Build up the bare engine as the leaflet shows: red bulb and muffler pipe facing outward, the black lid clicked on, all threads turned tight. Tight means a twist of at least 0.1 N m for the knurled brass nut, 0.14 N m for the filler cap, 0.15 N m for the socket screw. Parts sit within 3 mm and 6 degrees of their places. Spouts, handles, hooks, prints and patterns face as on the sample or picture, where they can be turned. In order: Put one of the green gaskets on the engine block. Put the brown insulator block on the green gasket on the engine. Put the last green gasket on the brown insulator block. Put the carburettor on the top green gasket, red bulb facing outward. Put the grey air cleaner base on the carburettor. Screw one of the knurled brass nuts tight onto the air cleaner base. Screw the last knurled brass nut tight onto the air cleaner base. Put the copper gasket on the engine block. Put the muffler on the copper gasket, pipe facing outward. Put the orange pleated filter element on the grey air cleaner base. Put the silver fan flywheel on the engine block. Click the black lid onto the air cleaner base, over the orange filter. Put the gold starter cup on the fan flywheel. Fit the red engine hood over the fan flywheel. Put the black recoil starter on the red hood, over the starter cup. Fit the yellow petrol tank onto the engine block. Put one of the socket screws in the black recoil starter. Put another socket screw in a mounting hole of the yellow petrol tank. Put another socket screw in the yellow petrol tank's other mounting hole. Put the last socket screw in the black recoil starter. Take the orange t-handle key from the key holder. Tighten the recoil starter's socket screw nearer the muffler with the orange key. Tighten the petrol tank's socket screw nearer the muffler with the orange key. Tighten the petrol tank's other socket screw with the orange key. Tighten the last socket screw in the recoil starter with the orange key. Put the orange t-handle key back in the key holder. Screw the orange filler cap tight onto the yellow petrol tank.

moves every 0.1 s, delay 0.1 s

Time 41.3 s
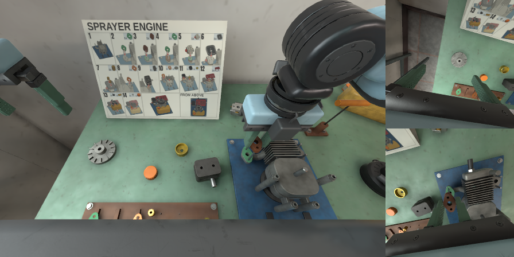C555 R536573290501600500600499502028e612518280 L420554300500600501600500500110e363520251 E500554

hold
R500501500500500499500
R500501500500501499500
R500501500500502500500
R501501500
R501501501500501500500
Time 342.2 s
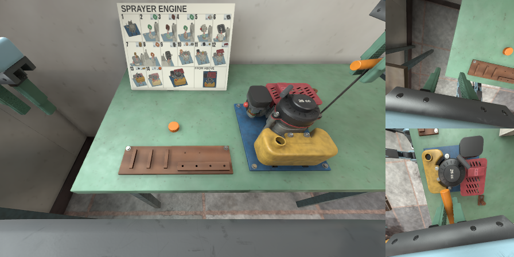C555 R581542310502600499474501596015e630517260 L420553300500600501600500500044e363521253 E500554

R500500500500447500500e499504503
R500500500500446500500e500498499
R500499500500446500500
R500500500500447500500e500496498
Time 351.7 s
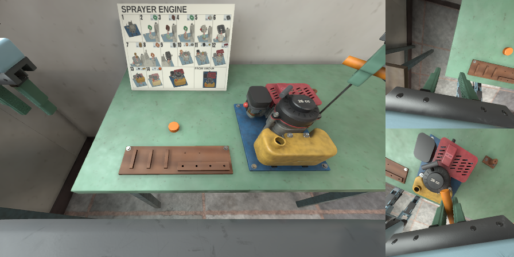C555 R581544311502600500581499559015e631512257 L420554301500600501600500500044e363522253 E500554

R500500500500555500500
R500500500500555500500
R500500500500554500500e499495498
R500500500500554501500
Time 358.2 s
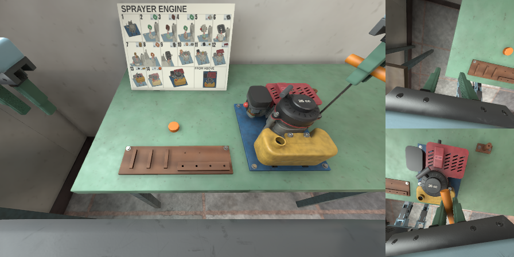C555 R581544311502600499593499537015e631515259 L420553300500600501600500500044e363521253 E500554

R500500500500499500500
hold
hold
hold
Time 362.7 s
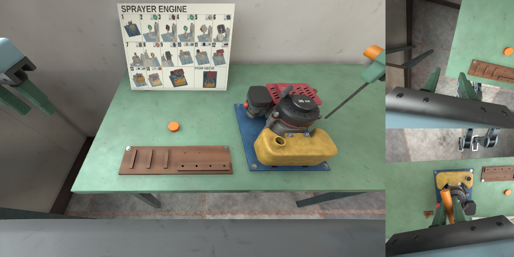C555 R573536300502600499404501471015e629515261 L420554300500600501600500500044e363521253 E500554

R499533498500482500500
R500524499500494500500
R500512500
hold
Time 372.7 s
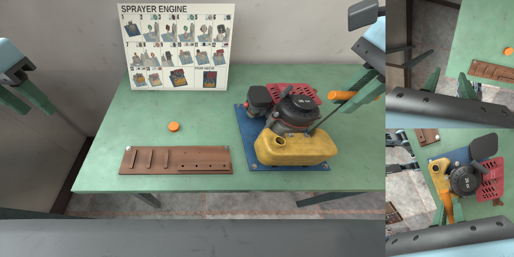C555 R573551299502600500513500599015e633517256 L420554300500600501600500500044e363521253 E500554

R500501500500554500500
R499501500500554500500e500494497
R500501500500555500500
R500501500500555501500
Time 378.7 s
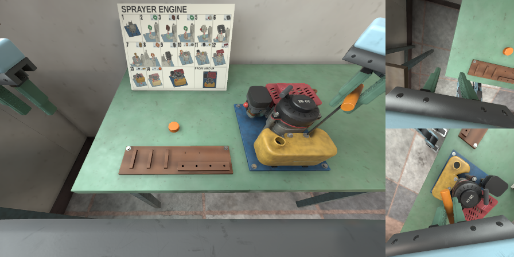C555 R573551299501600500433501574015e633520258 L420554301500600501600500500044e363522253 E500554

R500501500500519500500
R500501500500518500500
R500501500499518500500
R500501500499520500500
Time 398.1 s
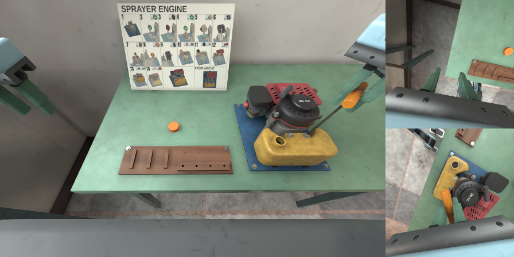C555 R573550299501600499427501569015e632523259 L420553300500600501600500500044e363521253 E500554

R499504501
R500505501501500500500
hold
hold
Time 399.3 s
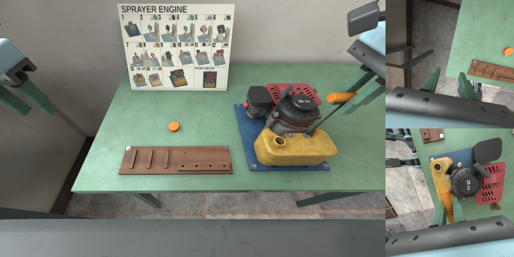C555 R572552299502600500501500600015e633521258 L420554300500600501600500500044e363522253 E500554

R500500500500534500500
R500500500499525500500
R500500500500489500500
hold
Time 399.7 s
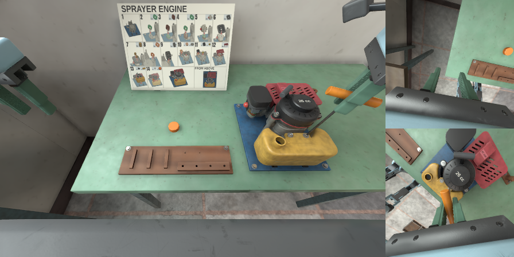C555 R573551299502600500547499588015e633520258 L420553300500600501600500500044e363521253 E500554

hold
hold
hold
R500500500500511500500
R500500500500520500500e500496498
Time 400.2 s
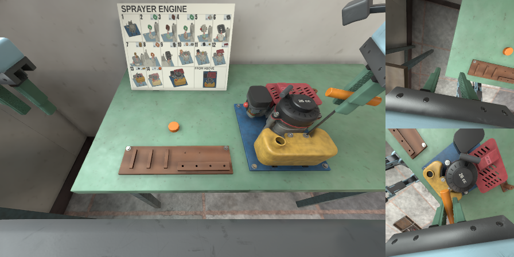C555 R573551299502600500534499594015e633521258 L420553300500600501600500500044e363521253 E500554

R500500500500514500500
hold
R500500500500502500500
hold
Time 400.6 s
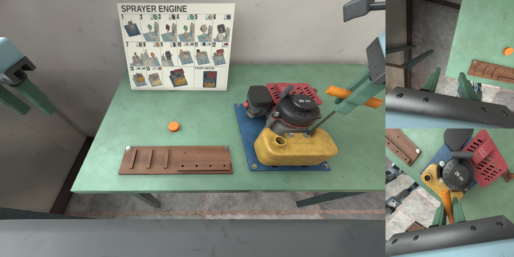C555 R573551299502600500550499586015e633520257 L420553300500600501600500500044e363521253 E500554

hold
R500500500500496500500
R500499500500491500500
R500496500500492500500
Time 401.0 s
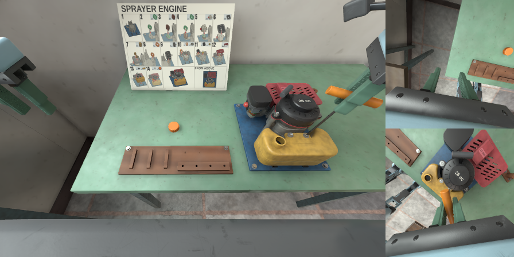C555 R573551299502600500549499587015e633520257 L420553300500600501600500500044e363521253 E500554

R500493500
hold
R500498500
hold
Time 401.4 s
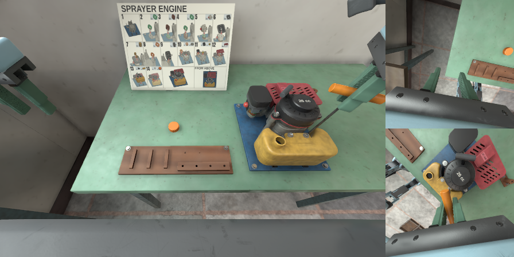C555 R573549299502600500542499591015e632520258 L420553300500600501600500500044e363521253 E500554

hold
R500486500
R499473500500497500500
R497466500500482500500
R495468500500466500500e491486507
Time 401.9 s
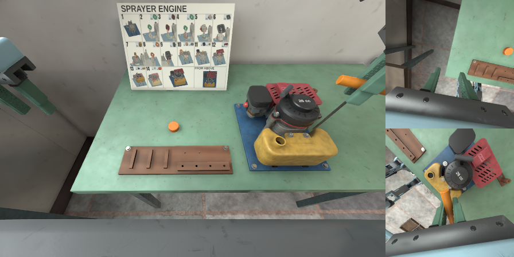C555 R572543299502600500541499591015e631517259 L420553300500600501600500500044e363521253 E500554

R493480500501455500500
R493492500501449500500
R492499500500445500500e495502508
R492500500500445500500e496501506
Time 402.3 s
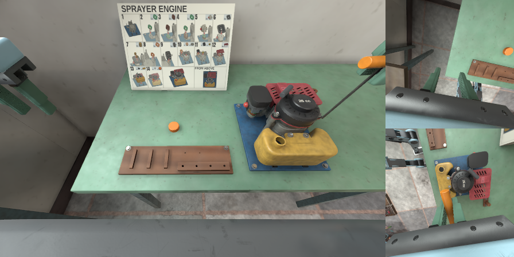C555 R570534299501600501479499598015e628515262 L420553300500600501600500500044e363521253 E500554

R492500499500445500500e497501505
R492500499500445500500e497501505
R493501500500445500500e496500505
R493501501500445500500e496500505
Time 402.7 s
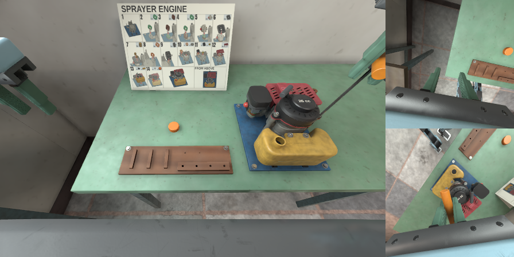C555 R566534299500600500414500550015e626515265 L420553301500600501600500500044e363521253 E500554

R492502500500445500500e495500506
R492505500501446499500e496500505
R494519500501454499500e501503500
R496532500500465500500e505510498
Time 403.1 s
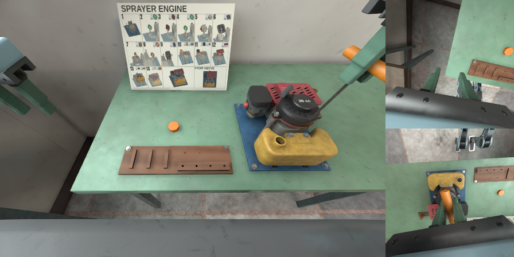C555 R563536299501600500404501470015e624515267 L420553300500600501600500500044e363521253 E500554

R498532500500480500500e506513498
R499523501500493500500
R500512500
hold
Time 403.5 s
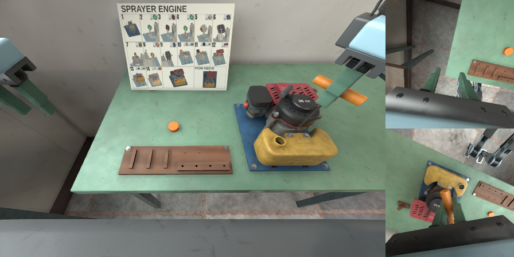C555 R562548299501600500420501440015e626519267 L420554300500600501600500500044e363522253 E500554

R500500500
hold
hold
R500501500
R500502501
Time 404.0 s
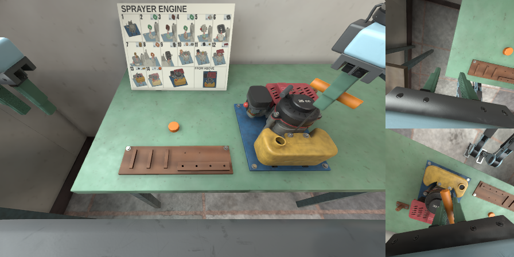C555 R562549299501600500420501440015e627520267 L420553300500600501600500500044e363521253 E500554

R500503501
R500503500500503500500
R500502500501521500500
R500501500501540500500e502495496
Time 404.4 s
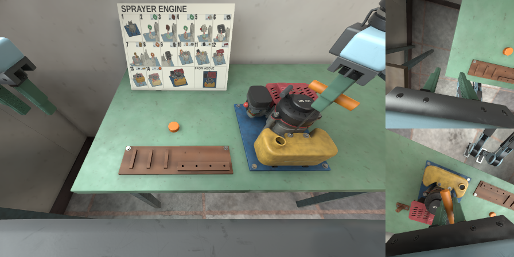C555 R562550299501600500416501445015e627521267 L420553300500600501600500500044e363521253 E500554

R500500500500549500500
R500500500500551500500
R500500500500551500500e501493496
R500500500500547500500
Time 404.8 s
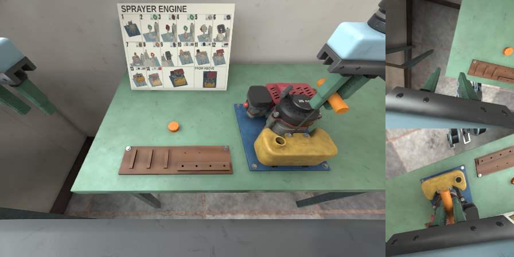C555 R562550299502600500401502515015e627519265 L420553300500600501600500500044e363521253 E500554

R500500500500529500500
R500501500500510500500
hold
hold
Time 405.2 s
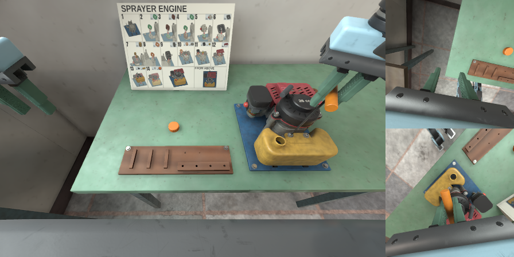C555 R562550299502600500413502549015e627517265 L420553300500600501600500500044e363521253 E500554

R500501500500522501500
R500501500500544501500e501494496
R500501500500551500500
R500501500499552500500
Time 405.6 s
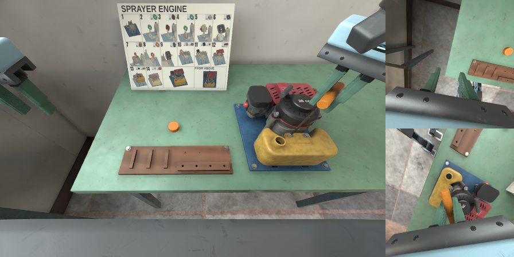C555 R562551299501600500440501580015e627516264 L420553301500600501600500500044e363522253 E500554

R500501500499552500500e500494497
R500501500500552500500
R500501499500552500500
R500501500500552500500e500493496
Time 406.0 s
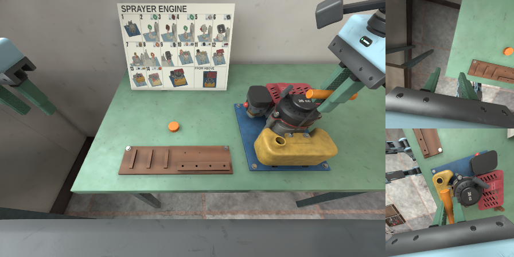C555 R562550299502600500514500599015e627513263 L420553300500600501600500500044e363522253 E500554

R500501500500552501500
R499501500500552500500
R499501500500552500500e500492496
R500501500500550501500e500499499
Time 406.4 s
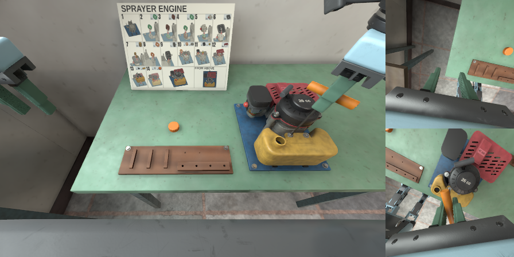C555 R562550299502600500580499560015e627511261 L420553300500600501600500500044e363521253 E500554

R500501500500538501500
R500500500500524500500
R500500500500518500500
R500500500500517500500
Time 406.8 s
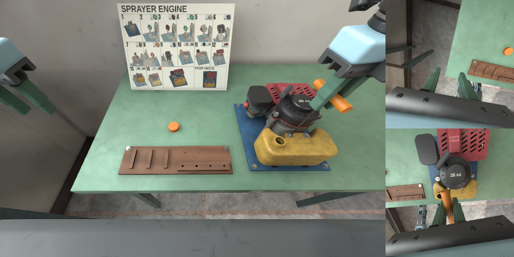C555 R562551299502600500599498513015e627510261 L420553300500600501600500500044e363521253 E500554

R500500500500517500500
R500500500500520500500
R500500500500532500500
R500500500500545500500e500502501
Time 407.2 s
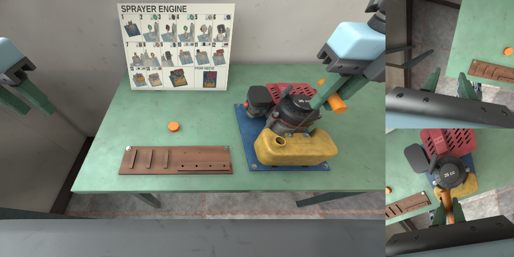C555 R562551299502600500598498482015e627510261 L420553300500600501600500500044e363521253 E500554

R500500500500550500500
R500500500500552500500
R500500500500552500500e501502501
R500500500500552500500
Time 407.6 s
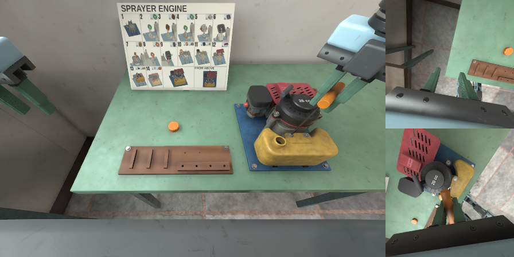C555 R562550299502600499559498419015e627509261 L420553300500600501600500500044e363521253 E500554

R500500500500552501500
R500500500500549500500e500492495
R500500500500531500500
hold
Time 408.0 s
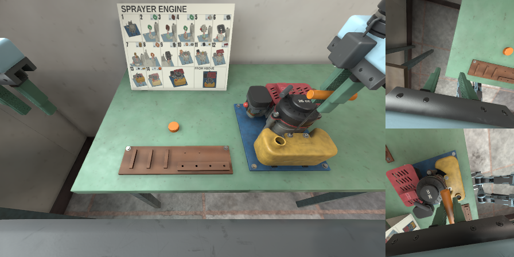C555 R562551299502600499491499400015e627508260 L420554300500600501600500500044e363521253 E500554

hold
hold
R500497500500494500500
R500495500500485500500
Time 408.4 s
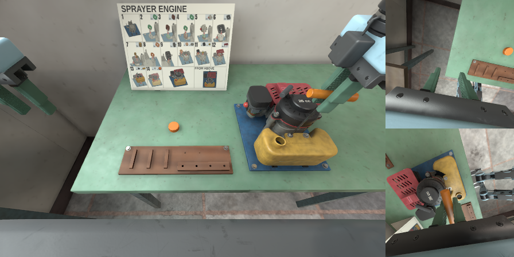C555 R562551299502600499488499401015e627508260 L420553300500600501600500500044e363521253 E500554

R499496500500469500500
R500499500500455500500
R500500500500448500500
R500500500500447500500e501505502
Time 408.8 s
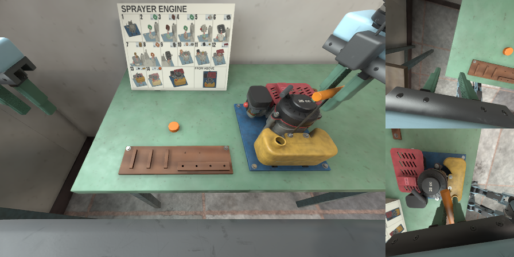C555 R562549299501600499540499408015e627510261 L420553300500600501600500500044e363521253 E500554

R500500500500447500500
R500500500500447500500
R500500500500447500500
R501500500500447500500e500504502
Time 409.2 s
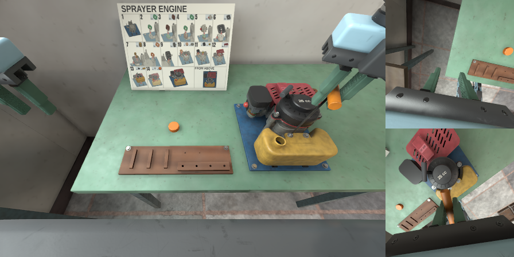C555 R562549299501600500594499465015e627513263 L420553300500600501600500500044e363521253 E500554

R500500500500447500500
R500500500500446500500
R500500500500446499500
R500500500500447499500e499504503
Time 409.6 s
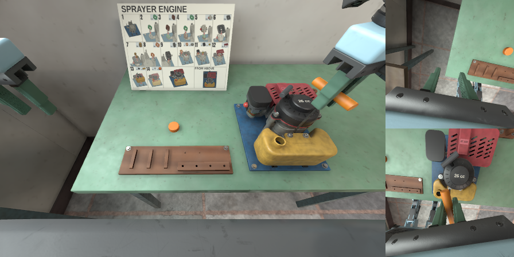C555 R562549299501600499590499544015e627516264 L420554301500600501600500500044e363522253 E500554

R500500500500447500500
R500499500500447500500
R500500500500447500500e500506503
R500500500500447500500
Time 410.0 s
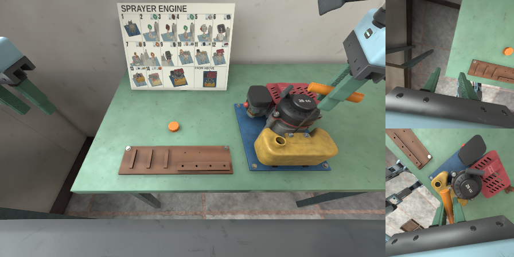C555 R562549299501600500531500595015e627518265 L420553300500600501600500500044e363521253 E500554

R500500499500446500500
R500500500500446500500e499503502
R500500500500447500500e499496499
R500500500500447500500
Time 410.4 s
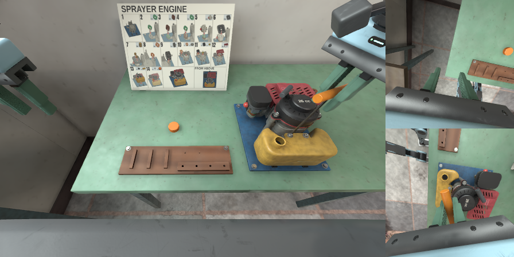C555 R562549299501600500453501588015e627521267 L420554300500600501600500500044e363522253 E500554

R500500500500447500500e501502500
R500500500500447500500e501497498
R500500500500447500500e501497498
R500500500500446500500
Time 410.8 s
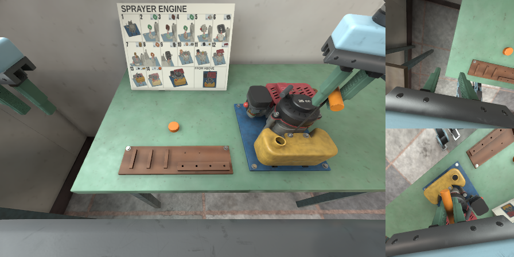C555 R562549299501600500404501528015e627520266 L420553300500600501600500500044e363521253 E500554

R500500500500446500500e500500500
R500500500500450500500e499496499
R500500500500469500500
R499502500
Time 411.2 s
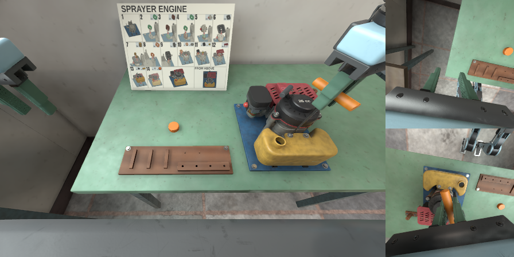C555 R562549299502600500411501455015e627519266 L420553300500600501600500500044e363521253 E500554

R500503501
R500505500501500500500
hold
R500501500
